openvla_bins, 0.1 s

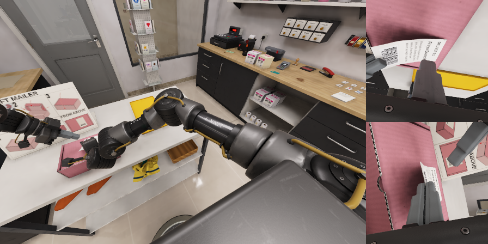R -438 119 567, -74 -4 67, -24 -92 -31, 0. L -515 70 587, 49 36 79, -47 -65 59, 0. Base. Head -26 46. Camera 613, 0 -70 -72

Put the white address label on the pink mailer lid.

129 131 130 128 128 128 0 135 132 138 128 128 128 0 128 128 128 128 128
